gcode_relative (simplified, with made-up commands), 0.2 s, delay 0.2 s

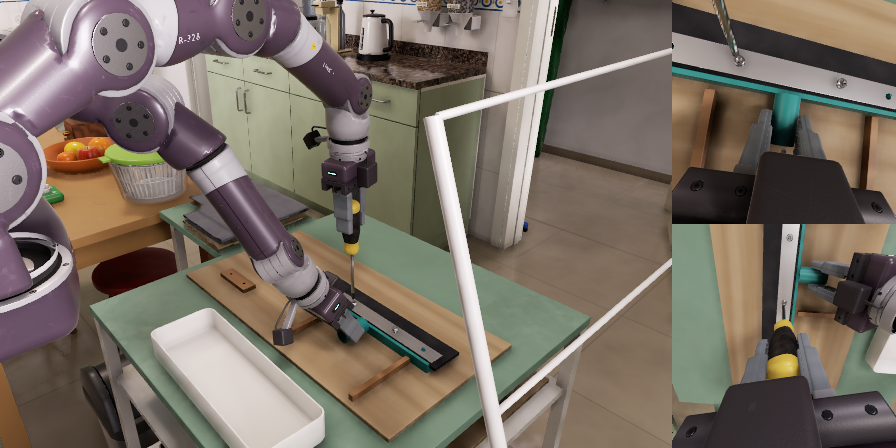R 597 -85 202, 4 0 -100, -97 -25 -4, 29. L 542 -140 31, 56 -8 -82, -2 -100 9, 28. Base. Camera 21 -712 616, 59 68 -44, 75 -66 -1

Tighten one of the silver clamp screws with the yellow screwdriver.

T1 G91 G1 X-0.6 Y-0.9 Z-0.3 A-0.8 B0.0 C24.5 S18.9
T2 G91 G1 X0.0 Y0.0 Z0.0 A0.0 B0.0 C0.0 S21.3
